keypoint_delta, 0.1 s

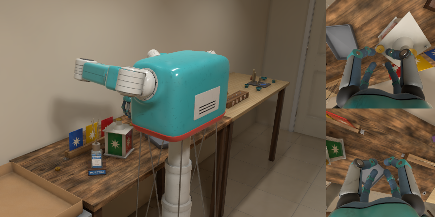R -91 561 1871, -26 95 18, 86 14 49, 24, tips 0 -19 123, 19 0 123, 0 19 123, -19 0 123. L -145 625 1660, 1 100 0, -34 0 -94, 34, tips 0 24 123, 24 0 123, 0 -24 123, -24 0 123. Base. Camera 829, 1 33 94, 100 -3 0

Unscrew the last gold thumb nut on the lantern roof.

R500500500496499498504501502i500500500m500500501r500500500 L500522501497501502503500500t500500500i499500500m500500500r500500500 B500500500
